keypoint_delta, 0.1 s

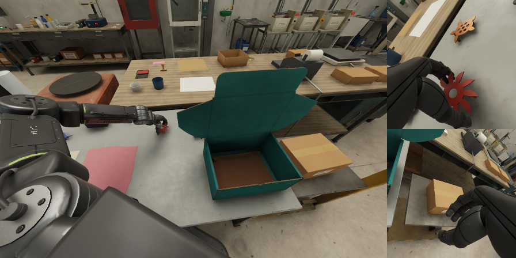R 481 326 62, 0 100 0, 42 0 91, 25, tips 13 21 104, 18 58 105, 3 57 105, -11 58 102, -23 60 91. L -183 550 502, 0 100 0, -34 0 -94, 67, tips 12 1 105, 21 -81 105, 5 -76 105, -8 -35 48, -18 -35 43. Base. Head 25 48. Camera 577, 0 74 67, 100 0 0

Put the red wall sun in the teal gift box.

R500500500502500504498500496t500500500i500500500m500500500r500499500l500499500 L500485500506499514496499486t501483501i499512501m500502499r500500500l500500499 B500500500 E499500
